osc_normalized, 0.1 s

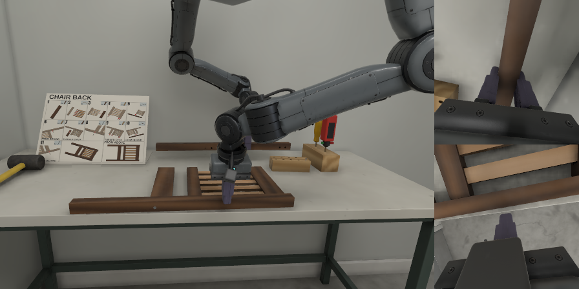R -13 -19 50, 12 23 -97, 88 -47 0, 0. L 367 325 61, 1 0 -100, 50 87 0, 29. Base. Camera -401 -497 349, 57 78 -25, 81 -58 4

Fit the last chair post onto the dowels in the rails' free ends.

[0.002, 0.006, -0.053, 0.000, 0.000, 0.000, 1.00, -0.078, -0.063, 0.095, 0.004, 0.002, 0.005, 0.99, 0.000, 0.000, 0.000]
